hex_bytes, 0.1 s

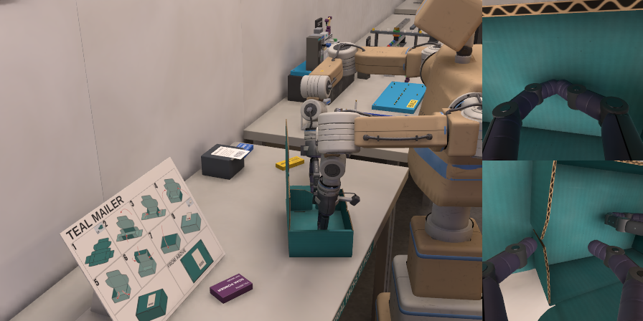R 194 782 1551, -2 91 -40, 0 -40 -91, 54, tips 0 -35 146, 0 35 147. L 197 846 1417, -9 98 19, -6 18 -98, 0, tips 0 0 143, 0 -9 145. Base. Camera 1662, -1 40 92, 100 3 0

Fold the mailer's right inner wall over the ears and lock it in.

8007EC85B8CC7FF822A538008208008007E1800800800800800800800FFF800800800800800800800800800
